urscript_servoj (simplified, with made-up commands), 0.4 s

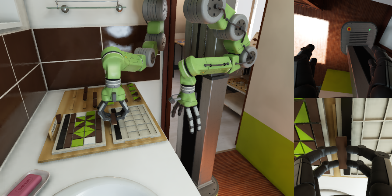R joints -43 -2 60 48 129 131 5, 433 116 53, 7 -1 -100, -98 18 -7, 17, tips 18 -18 130, 18 14 130, -18 15 130, -18 -17 131. L joints 2 -63 10 147 142 116 -131, 126 200 6, 0 0 -100, 0 -100 0, 126, tips 18 74 147, 18 -74 147, -18 -74 147, -18 74 147. Torso joints 727. Base. Camera 582 801 456, -37 -83 -41, -91 41 -2
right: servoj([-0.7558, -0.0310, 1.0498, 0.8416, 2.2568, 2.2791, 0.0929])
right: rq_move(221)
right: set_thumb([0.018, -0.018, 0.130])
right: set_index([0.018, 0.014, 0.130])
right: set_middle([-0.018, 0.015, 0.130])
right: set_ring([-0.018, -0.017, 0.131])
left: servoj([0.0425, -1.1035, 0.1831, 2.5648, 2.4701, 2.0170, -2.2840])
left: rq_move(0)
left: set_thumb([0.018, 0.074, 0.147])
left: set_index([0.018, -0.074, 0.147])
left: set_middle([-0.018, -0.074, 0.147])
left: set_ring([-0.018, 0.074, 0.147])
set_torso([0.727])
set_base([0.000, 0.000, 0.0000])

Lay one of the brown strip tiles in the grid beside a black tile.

right: servoj([-0.8896, 0.1249, 0.8856, 0.7769, 2.3379, 2.1344, 0.3203])
right: rq_move(251)
right: set_thumb([0.018, -0.016, 0.128])
right: set_index([0.018, 0.009, 0.127])
right: set_middle([-0.018, 0.008, 0.127])
right: set_ring([-0.018, -0.009, 0.127])
left: servoj([0.0375, -1.1119, 0.1983, 2.5426, 2.4827, 1.9945, -2.2670])
set_torso([0.731])
set_base([0.000, 0.000, -0.0001])
